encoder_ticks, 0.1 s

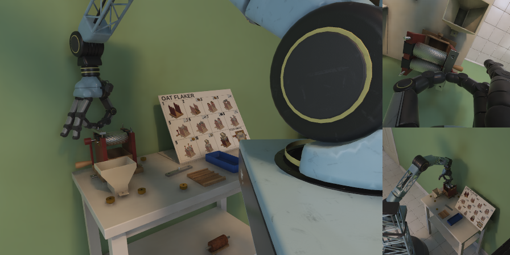R joints 53 44 17 82 -14 57 -91, 625 -525 979, -1 1 -100, 54 84 0, 0, tips 0 -13 158, 30 95 176, 0 8 161, -30 103 173. Torso joints 506. Base. Camera 216 295 1155, 9 -97 -22, -100 -9 -4
2656,2547,2239,2979,1889,2697,1015,0,0,-13,158,30,95,176,0,8,161,-30,103,173,506,0,0,2048

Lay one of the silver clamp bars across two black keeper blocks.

2656,2550,2238,2983,1888,2691,1016,0,0,1,149,30,95,176,0,-14,145,-30,109,170,506,0,0,2048
